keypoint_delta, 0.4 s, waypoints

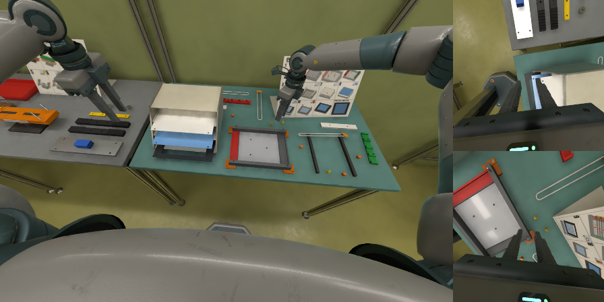R 261 525 534, 0 100 -1, 66 1 75, 34. L -374 370 389, 0 100 0, 10 0 100, 40. Base. Head 6 57. Camera 636, 0 84 54, 100 0 0

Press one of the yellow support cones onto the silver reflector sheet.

R501499498500500501500500501 L501499498498500502498501502 B539509500 E499499
